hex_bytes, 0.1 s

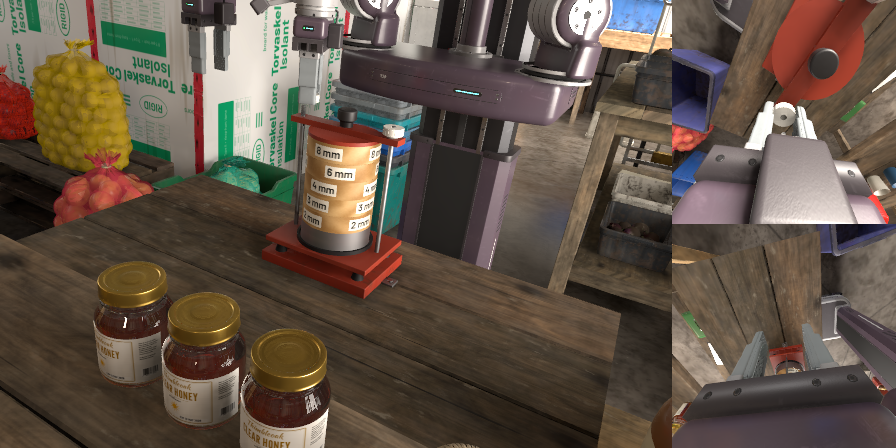R -224 184 1054, 0 100 0, 51 0 86, 50. L -27 190 902, 0 100 0, -15 0 -99, 30. Base. Camera 1241, 4 42 90, 100 -9 0

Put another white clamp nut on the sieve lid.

8008008008008008007787E780680D800800800C81800800800
